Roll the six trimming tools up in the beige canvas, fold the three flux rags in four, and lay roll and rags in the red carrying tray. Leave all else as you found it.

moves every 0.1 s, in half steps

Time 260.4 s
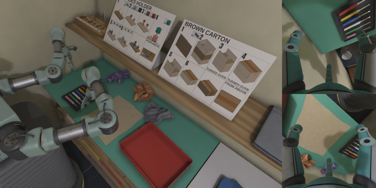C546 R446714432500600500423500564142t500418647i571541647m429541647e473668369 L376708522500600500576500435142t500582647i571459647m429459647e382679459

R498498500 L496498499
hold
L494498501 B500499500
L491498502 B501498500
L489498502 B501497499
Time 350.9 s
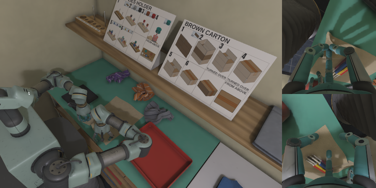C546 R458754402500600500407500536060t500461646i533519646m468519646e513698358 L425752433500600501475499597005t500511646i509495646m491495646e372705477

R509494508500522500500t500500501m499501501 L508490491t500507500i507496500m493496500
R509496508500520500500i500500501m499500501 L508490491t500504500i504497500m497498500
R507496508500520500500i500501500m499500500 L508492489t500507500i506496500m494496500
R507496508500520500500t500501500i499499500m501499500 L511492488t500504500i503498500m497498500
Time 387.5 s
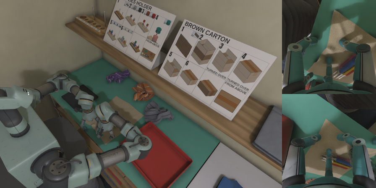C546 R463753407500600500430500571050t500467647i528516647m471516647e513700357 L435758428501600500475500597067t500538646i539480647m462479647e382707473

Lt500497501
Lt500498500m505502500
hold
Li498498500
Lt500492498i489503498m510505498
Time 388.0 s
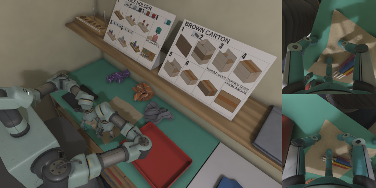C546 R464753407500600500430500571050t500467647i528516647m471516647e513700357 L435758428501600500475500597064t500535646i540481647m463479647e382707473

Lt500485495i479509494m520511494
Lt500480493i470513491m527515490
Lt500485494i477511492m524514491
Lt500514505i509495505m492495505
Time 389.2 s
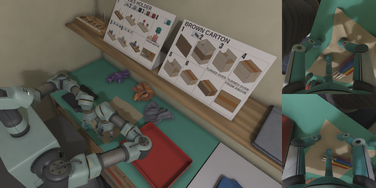C546 R463753407500600500430500571050t500467647i528516647m471516647e513700357 L435758428501600501475499597052t500536647i528484646m471483647e383707473

Lt500501501i503497502m497498502
Lt500493498i493504498m508504498
Lt500484495i483510494m518510493
Lt500481493i477513491m523513490
Lt500484494i482510492m520512491
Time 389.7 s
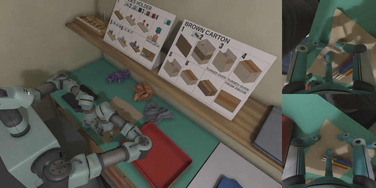C546 R464753407500600500430500571050t500467647i528516647m471516647e513700357 L435759428501600501475499597023t500525644i515492641m486491641e382707473

Lt500506503i511493505m488494505
Lt500513506i517490508
Lt500516507m484491507
Lt500515506i511494504m489494504
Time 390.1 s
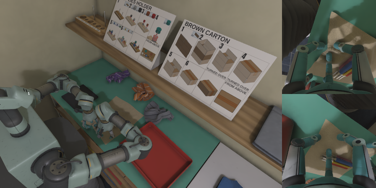C546 R463753406500600501430500571050t500467647i528516647m471516647e513700357 L435759428501600501475499597030t500524645i520489644m480489644e383707473

L500498500500500500500t500514504i509495503m491494503
Lt500514504i509495503m491494503
Lt500513503i508495503
Lt500510502i507496502m494496502
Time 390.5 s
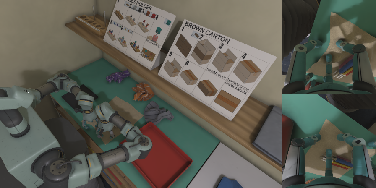C546 R464753407500600500430500571050t500467647i528516647m471516647e513700357 L435758428501600502475499597046t500532648i526485647m473484647e383707473

hold
Lm496498501
Lt500505501m497498501
L496508501
L494512501t500503500m498499501
L494514501498500502500t500502500
L494514501i504498501
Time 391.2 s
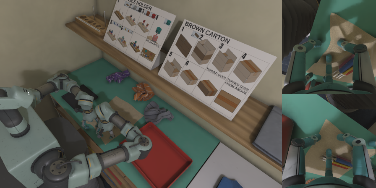C546 R464753407500600501430500571050t500467647i528516647m471516647e513700357 L435758428501600501475499597049t500534647i527484647m472484647e383707473

Lt500501500
Lt500500501m499500500
Lt500499501i503499502m499501501
Lm500501501
Lt500498500i503500502m500502501
Lt500500499i505499501m498501500
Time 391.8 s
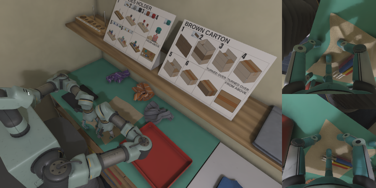C546 R464753407500600500430500571050t500467647i528516647m471516647e513700357 L435758428501600501475499597049t500533648i527483647m472483647e382707473

hold
L494512499i505499501
L494510499t500499500
L494508499i501501501m501502500
Lt500495499i495504499m506504499
Lt500491498i490507497m510507497
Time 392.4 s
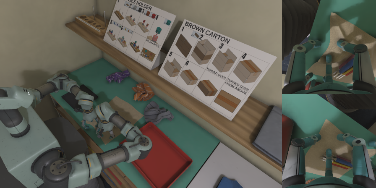C546 R464753407500600500430500571050t500467647i528516647m471516647e513700357 L435759428501600500475500597046t500531646i526484646m472484646e382707473

L493508496m511507497
L491508496i494504498m509505498
L489506492t500498500i500500501m503502500
L488504489m499499501
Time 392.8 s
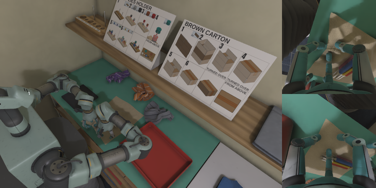C546 R464753407500600500430500571050t500467647i528516647m471516647e513700357 L435759428501600501475499597031t500527645i519489644m480489644e382707473

L488504487t500500501i503499501m498499501
L486506487i502499501m498498501
L486506487498498502500t500500501i503498501
L487506485t500500501m498498501
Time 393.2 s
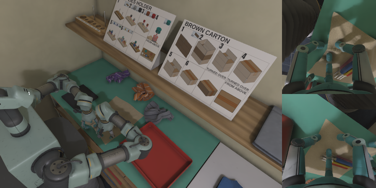C546 R464753407500600500430500571050t500467647i528516647m471516647e513700357 L434759427501600502475499597033t500527646i520489645m479489645e382707473

L487506485
L486506487
Li502499501
Lt500499500
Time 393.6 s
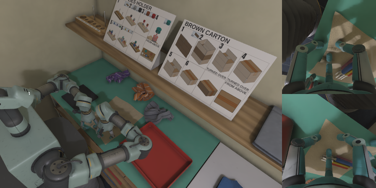C546 R464753407500600500430500571050t500467647i528516647m471516647e513700357 L433759426501600502475499597036t500528646i521488645m477488645e383708473

hold
Lm499499501
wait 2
Li502499501m500498501
L493508494
L495508495t500497499i497502499m505501499
Lt500490496i489506495m513506495
L495508497t500484494i481511491m520510491
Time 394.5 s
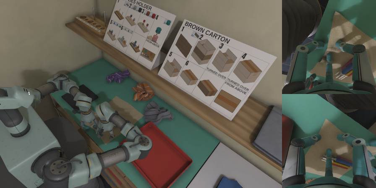C546 R464753407500600500430500571050t500467647i528516647m471516647e513700357 L433759426501600501475499597035t500528646i520488645m477489646e382708473

Lt500483494i482510491m519510490
Lt500481492i482511489m519510488
L500502498t500489496i489506494m512505494
Lt500497500i495502499m506501499
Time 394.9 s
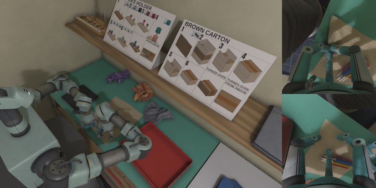C546 R463753407500600500430500571050t500467647i528516647m471516647e513700357 L432760425500600501475499597001t500513641i506498639m493498639e382709473

L500500498t500500502i499500502m501499502
Lt500501502i501499503m498498503
Lt500502502i503498503m496497503
L502502498t500505503i506496503m493495503
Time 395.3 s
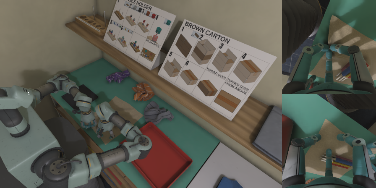C546 R463753407500600500430500571050t500467647i528516647m471516647e513700357 L432760426500600501474499597004t500513642i508496642m492496642e382708473

Lt500508504i510494504m490494504
Lt500509504i511493504m490494504
Lt500510505i511493504m489494505
Lt500508504i508495504m492496504
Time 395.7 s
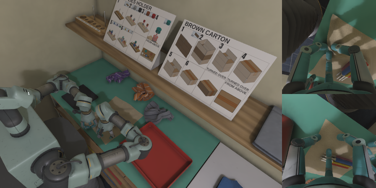C546 R463753407500600500430500571050t500467647i528516647m471516647e513700357 L432759425500600501474500597014t500515644i513493644m487493644e382708473

Lt500503502i500499501m498499502
L500508500t500498500i494503498m505502499
Lt500494498i489506495m509505496
Li489506495m509505495
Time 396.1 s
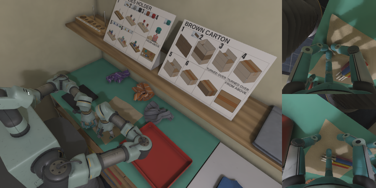C546 R464753407500600500430500571050t500467647i528516647m471516647e513700357 L433759426501600501474500597009t500514644i509495643m489493643e382708473

L498506500t500489495i486508492m514509491
Lt500489495i488506493m512507493
L501504496t500483490i481510485m519510486
Lt500483491i481510486
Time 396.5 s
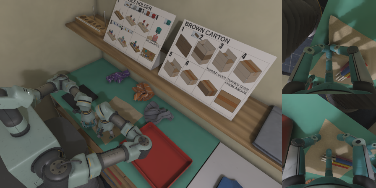C546 R463753407500600500430500571050t500467647i528516647m471516647e513700357 L432759426500600501474499597000t500512643i505498641m495498641e382708473

L503506496i482510486m518509487
Lt500484492i482509487m517509488
Lt500485492i483509487
Li484509489m516509489
Lt500487493i485508489m515508490
Lt500487494i486508491m514508491
R500496498 L501504496t500490495i489506493m511506493
R503494496 L501500496t500492497i492504495m508504495
R503490496m501500500 L501494496t500493497i493504496m507503496
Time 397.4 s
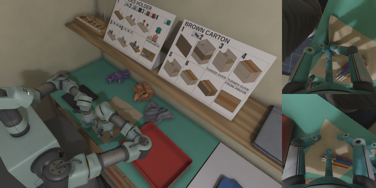C546 R464752407500600500430500571050t500467647i528516647m471516647e513700357 L432759426500600501474499597000t500511643i505498642m494497642e382708473

R506486493 L501484496t500497499i498501499m502501499
R508482493 L501476496t500503502i505496503m495497503
R510480492 L501470496t500506503i510494505m491494505
R510480492t500501500i499500500 L498472498t500508503i510493504m490494504
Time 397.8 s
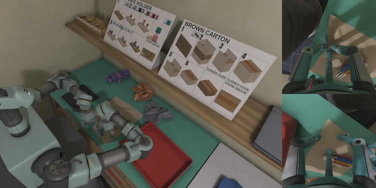C546 R465750406500600501430500571049t500467647i528516647m472516647e514698356 L433757426500600500475500597008t500514645i510495644m490495644e383707474

R510482490 L498480498
R510482490 L498488498t500505500i506496501m494497501
R512484490500498500500 L499492496i504498500
R514484491500496500500 Lt500504500i504498500m496497500
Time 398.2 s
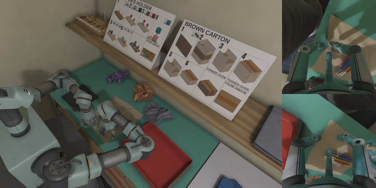C546 R467748405500600500429500571048t500468647i528516647m472516647e515696355 L433754426500600500475500597027t500521646i519489647m481490647e383705474

R517484489500494500500 L501496494t500504500i503498500m497498500
R517484489500492500500 L502496492t500505500i505497500m496497500
R517484487500490500500 L504496491t500504500m496498500
R519484488500490500500 L504496491t500505500i504498500m496497500
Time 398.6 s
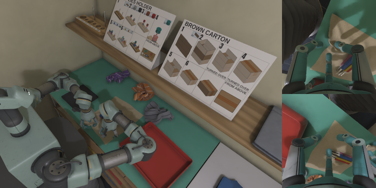C546 R470745403500600500426500567048t500468647i528516647m472516647e517694352 L433754425500600500475500597037t500527647i523486647m477487647e384705474

R519484488500488500500 L504496491500498500500i503498500m496498500
R519484488500488500500 L504496489t500505500i504498500m495497500
R519484488500486500500 L504496489i504498500
R521486486500484500500 L505496487498500502500t500505500i505497500m496498500
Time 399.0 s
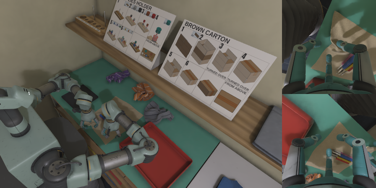C546 R473743401500600500422500562048t500468647i528516647m472516647e519692349 L434754423500600500474500596048t500532647i528484647m472484647e386705473

R521486486500484500500 L505498487m497498500
R521486486500484500500 L505498487t500505500i504497500m496498500
R521486488500484498500 L505498487500498500500t500504500i504498500m496498500
R521488488500482498500 L505496487500498500500t500505500i504498500m495497500
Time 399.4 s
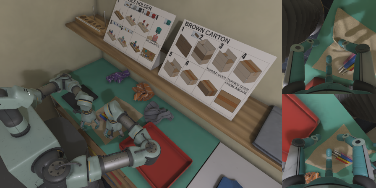C546 R477741399500600501416500554048t500468647i528516647m472516647e521689345 L435754421500600499473500596059t500538647i532481647m468481647e388706472

R521488488500484500500 L505496487i504498500
R519488488500484500500 L505498487t500505500i504498500m496497500
R519488490500484500500 L507498487i504498500m496498500
R519490490500484500500 L505498487498500502500t500505500i505497500m496498500
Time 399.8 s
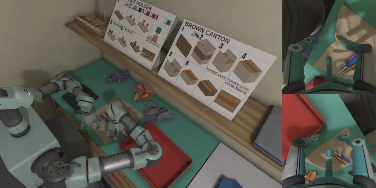C546 R480740398500600501411500546048t500468647i528516647m472516647e522687342 L436754419499600499473501596069t500543647i537479647m463478647e390706471

R516490491500486500500 L505498487t500504500m496498500
R514490491500488500500 L504498489t500505500i504497500m496497500
R514490493500488500500 L504498489t500504500i504498500m496498500
R514492493500488500500 L502498488t500505500i505497500m495497500e511496496
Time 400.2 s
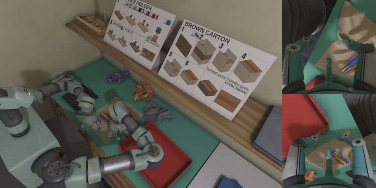C546 R483739396500600501408500540048t500468647i528516647m472516647e523685339 L437754418499600498473501596080t500549647i542476647m459476647e392707470

R512492492500490500500 L502500488t500504500e509496498
R511492494500490500500 L502500490t500505500i504498500m495497500
R509492494500492498500 L502502490t500504500i504498500
R509494494500492498500 L500504490t500505500i505497500m495497500
